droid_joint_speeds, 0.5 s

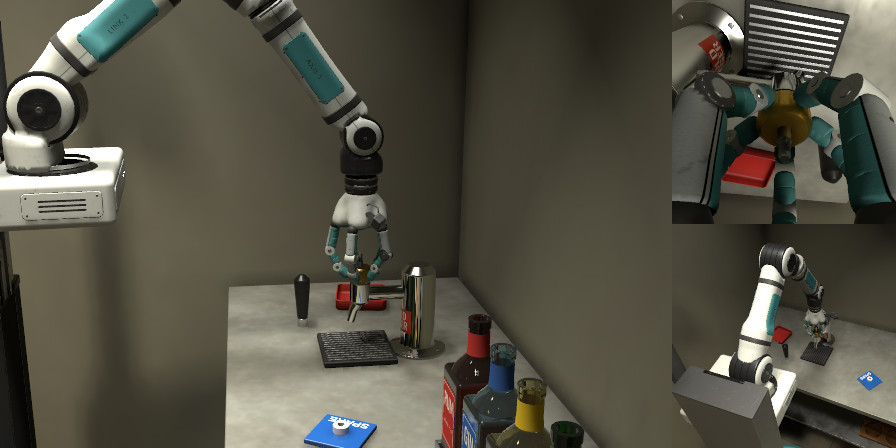R joints 4 40 104 0 36 -134, 589 -33 160, 0 0 -100, -65 76 0, 35, tips 0 -25 146, 24 -8 146, 15 21 146, -15 21 147, -24 -8 146. Torso joints 786. Camera 264 -1392 623, 19 95 -26, 98 -20 0

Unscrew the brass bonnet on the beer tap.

[0.00, 0.00, 0.00, -0.01, -0.01, -1.12, 0.87, 0.000, 0.000, 0.000, 0.000, 0.000, 0.000, 0.000, 0.000, 0.000, 0.000, 0.000, 0.000, 0.000, 0.000, 0.000, 0.000]
